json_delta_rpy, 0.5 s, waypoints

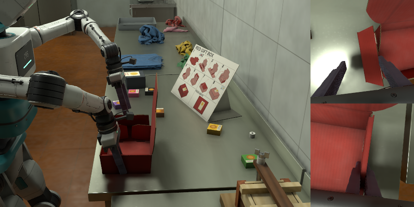R 480 -168 19, 25 -1 -97, -4 -100 0, 9. L 493 145 116, 24 -18 -95, -7 -98 17, 84. Base. Camera 541 -1266 750, 5 92 -40, 100 -6 -1

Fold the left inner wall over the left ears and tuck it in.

{"right": {"position": {"x": -1.6, "y": -0.5, "z": -11.7}, "rotation": {"roll": 0.1, "pitch": 0.5, "yaw": 0.0}, "grip": 0.00}, "left": {"position": {"x": 1.9, "y": -12.8, "z": -3.7}, "rotation": {"roll": -1.2, "pitch": -3.3, "yaw": -0.5}, "grip": 0.56}}
